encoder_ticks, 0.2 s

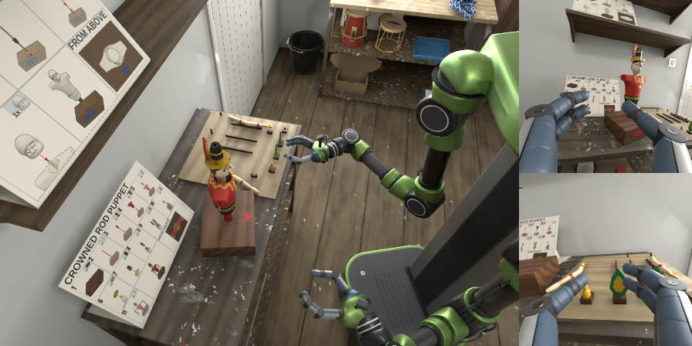R joints 58 -17 116 88 -80 9, 459 -450 845, 95 -31 0, -31 -95 0, 48, tips 0 -33 145, 12 32 147, -12 32 147. L joints 17 -6 125 99 -88 22, 521 131 997, 80 -56 20, -57 -82 1, 46, tips 0 32 146, 12 -31 147, -12 -31 146. Torso joints 457. Base. Camera 662 423 1877, -6 -60 -80, -99 14 -4
2706,1854,3369,3052,1136,2152,48,0,-33,145,12,32,147,-12,32,147,2244,1977,3469,3176,1044,2294,46,0,32,146,12,-31,147,-12,-31,146,457,0,0,2048

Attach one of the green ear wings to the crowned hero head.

2738,1876,3283,3059,1117,2094,48,0,-33,145,12,32,147,-12,32,147,2244,1977,3469,3176,1045,2293,47,0,33,145,12,-31,146,-12,-31,146,457,0,0,2048
